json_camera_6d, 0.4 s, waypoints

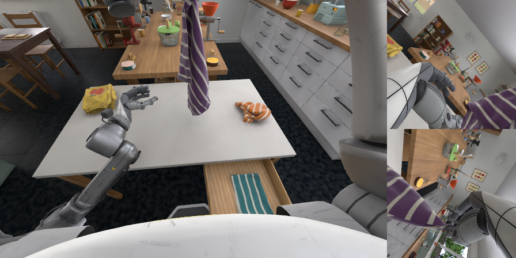R -11 -389 372, 92 -2 40, -29 -71 64, 0, tips 19 50 132, 25 63 136, 7 61 134, -11 57 131. L -173 -137 509, 77 -47 44, 64 62 -46, 50, tips 13 -18 134, 25 -84 136, 6 -84 135, -11 -84 132. Base. Camera 1416, 0 -60 -80
{"right": {"position": [-0.011, -0.389, 0.372], "rotation": [-0.268, 0.705, 0.657, -0.293, -0.709, 0.642], "gripper": 0.000, "thumb": [0.019, 0.050, 0.132], "index": [0.025, 0.063, 0.136], "middle": [0.007, 0.061, 0.134], "ring": [-0.011, 0.057, 0.131]}, "left": {"position": [-0.173, -0.137, 0.509], "rotation": [0.055, -0.628, -0.776, 0.641, 0.618, -0.455], "gripper": 0.050, "thumb": [0.013, -0.018, 0.134], "index": [0.025, -0.084, 0.136], "middle": [0.006, -0.084, 0.135], "ring": [-0.011, -0.084, 0.132]}, "base": [0.000, 0.000, 0.000]}

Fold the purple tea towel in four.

{"right": {"position": [-0.014, -0.391, 0.373], "rotation": [-0.283, 0.683, 0.673, -0.186, -0.727, 0.660], "gripper": 0.000, "thumb": [0.020, 0.062, 0.127], "index": [0.023, 0.051, 0.131], "middle": [0.006, 0.059, 0.133], "ring": [-0.011, 0.057, 0.131]}, "left": {"position": [-0.153, -0.134, 0.501], "rotation": [0.025, -0.625, -0.780, 0.792, 0.489, -0.366], "gripper": 0.050, "thumb": [0.014, -0.018, 0.134], "index": [0.025, -0.084, 0.136], "middle": [0.006, -0.084, 0.135], "ring": [-0.011, -0.084, 0.131]}, "base": [0.000, 0.000, 0.000]}
